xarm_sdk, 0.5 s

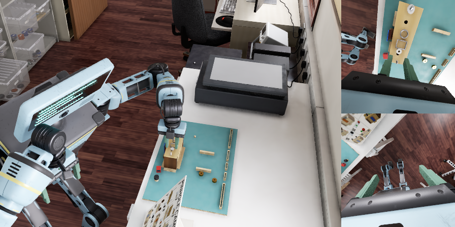R 340 -133 333, 0 0 -100, 0 -100 0, 110. L 374 385 133, 0 1 -100, 90 44 0, 30. Base. Camera 1047 -508 1257, -46 61 -65, 79 62 1
right.set_servo_cartesian([339.6, -133.1, 333.3, -180.0, 0.0, 0.0])
right.set_gripper_position(850)
left.set_servo_cartesian([373.8, 385.1, 132.9, 179.9, -0.3, 115.9])
left.set_gripper_position(235)
base.move(0.0, 0.0, 0.0)

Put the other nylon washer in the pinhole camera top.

right.set_servo_cartesian([339.7, -133.2, 333.3, -180.0, 0.0, 0.0])
left.set_servo_cartesian([368.9, 395.1, 126.8, 179.8, 0.2, 115.7])
